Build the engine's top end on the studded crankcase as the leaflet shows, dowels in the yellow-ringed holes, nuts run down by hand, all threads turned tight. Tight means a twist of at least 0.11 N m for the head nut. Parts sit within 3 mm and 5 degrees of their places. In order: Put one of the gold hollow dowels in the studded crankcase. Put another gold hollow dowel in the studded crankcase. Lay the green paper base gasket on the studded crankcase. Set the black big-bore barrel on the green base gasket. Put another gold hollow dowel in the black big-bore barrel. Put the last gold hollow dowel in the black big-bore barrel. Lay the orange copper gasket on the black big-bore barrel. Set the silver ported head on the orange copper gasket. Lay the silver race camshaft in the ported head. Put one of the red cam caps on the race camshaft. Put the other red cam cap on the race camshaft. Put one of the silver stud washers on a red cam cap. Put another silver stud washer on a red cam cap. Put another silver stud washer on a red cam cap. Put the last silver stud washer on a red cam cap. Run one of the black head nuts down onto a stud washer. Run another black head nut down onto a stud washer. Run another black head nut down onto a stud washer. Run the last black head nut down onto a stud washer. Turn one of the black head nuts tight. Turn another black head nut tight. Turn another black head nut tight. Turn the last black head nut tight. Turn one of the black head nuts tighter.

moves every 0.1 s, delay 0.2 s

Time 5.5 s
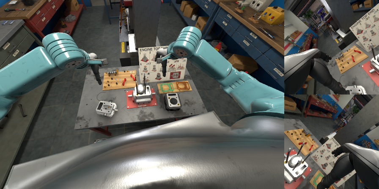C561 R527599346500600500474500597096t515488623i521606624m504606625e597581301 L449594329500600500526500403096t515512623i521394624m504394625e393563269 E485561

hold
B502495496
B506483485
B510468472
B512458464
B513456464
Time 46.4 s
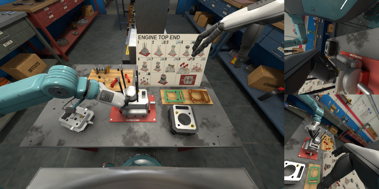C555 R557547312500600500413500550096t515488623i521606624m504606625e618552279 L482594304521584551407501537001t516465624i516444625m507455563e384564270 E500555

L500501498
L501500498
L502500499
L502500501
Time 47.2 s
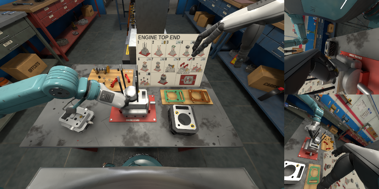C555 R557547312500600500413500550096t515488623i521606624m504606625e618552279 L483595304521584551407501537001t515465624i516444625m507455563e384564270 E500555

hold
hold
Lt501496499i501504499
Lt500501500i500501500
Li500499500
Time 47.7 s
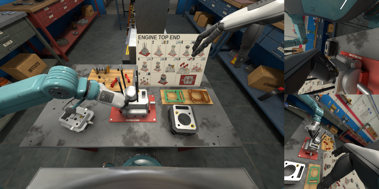C555 R557547312500600500413500550096t515488623i521606624m504606625e618552279 L482595304521584551407501537001t515465624i516444625m507455563e384564270 E500555

Lt500502500i500498500
Lt500502500i500498500
Lt500503500i499497500
Lt500505500i499493500m500502503
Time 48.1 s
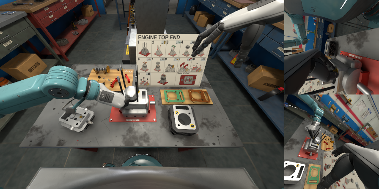C555 R557547312500600500413500550096t515488623i521606624m504606625e618552279 L482595304521584551407501537004t515467625i516442626m507455563e384564270 E500555

Lt500503500m500501504
Lm500501508
Li500499500
Lm500500503
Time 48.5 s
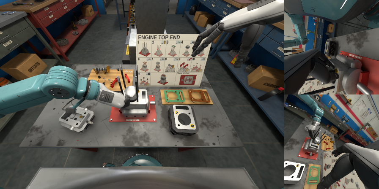C555 R557547312500600500413500550096t515488623i521606624m504606625e618552279 L482595304521584551407501537010t515471625i515437626m507456565e384564270 E500555

Lm500500502
Lm500500502
hold
Lm500500502
Lm499500502
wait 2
R499512504497505502500t500505501i500495501m500495500e509501489 L499488497m500500501
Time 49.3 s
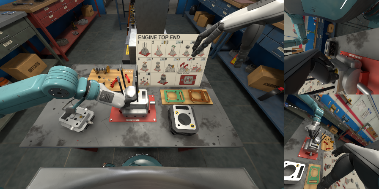C555 R557547312500600500413500550096t515488623i521606624m504606625e618552279 L482595304521584551407501537010t515472625i515435626m506457574e384564270 E500555

R499525507494510505500e513506482 L498474495
R499532509493512507500t500504501m500495500e512514481 L499461496
R498535510493513507500t500505501i500497501m500499500 L499453498499500500500
R498537511493514508500t500501500i500499500m500499500e506522483 L499449499
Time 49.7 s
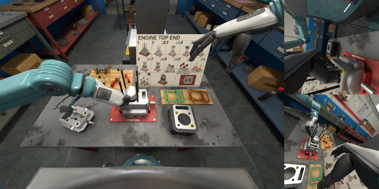C555 R556554314495600494418499558094t515492624i521601625m504602625e621554275 L482587303521584551407501537010t515472625i515435626m506457574e383562271 E500555

R499536510494515509500e504524483 L500448499
R499536510494515509500i500501500 L500448499
R499537510494514509500i500501500 L498451499499499500500
R499537510495514509500 L487464502496494501500
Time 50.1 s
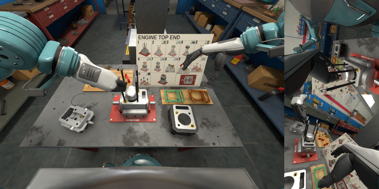C555 R554571319479597486435497576091t515494624i521600625m504601625e624565266 L481562302521584550407501537010t515472625i515435626m506457574e386549278 E500555

R499536509496515509500 L475480504493489502500
R498536509496515509500 L469490506492486503500
R498537509497514510500 L467495507491485503500
R499537509497514511500 L467496508490484502500
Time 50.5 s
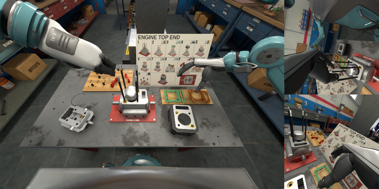C555 R553587323463591485453495588092t515494624i521600626m504601625e626572257 L472551303512588545403501524010t515472625i515435626m506457574e383542275 E500555

R499537509497514511500 L467496508490484501500e487492480
R498537509498515510500 L467496508490484501500
R498537508499515510500 L466497508490485501500
R499534507500513510500 L466497508490485500500
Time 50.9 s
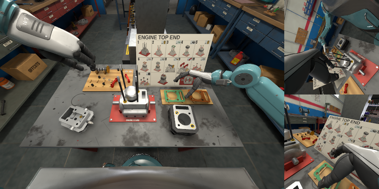C555 R552603327446583491474494596092t515494624i521600626m504601625e624579249 L457550306501594533400501500010t515472625i515435626m506457574e377540267 E500555

R499529506500511508500 L467496508490484499500
R499517504500507504500 L466496507491484499500
L466496507491485499500
R500500500 L466497507491485498500
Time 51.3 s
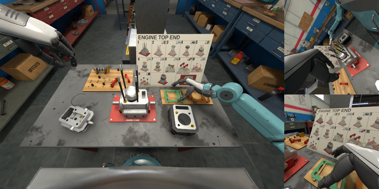C555 R551615330436576500491492599092t515494624i521600626m504601625e621586243 L442548308497598518403501477010t515472625i515435626m506457574e373539259 E500555

R500500500500500500500 L466497508491485497500
L467497507491486497500
L472497506493487497500
L484498504496492498500
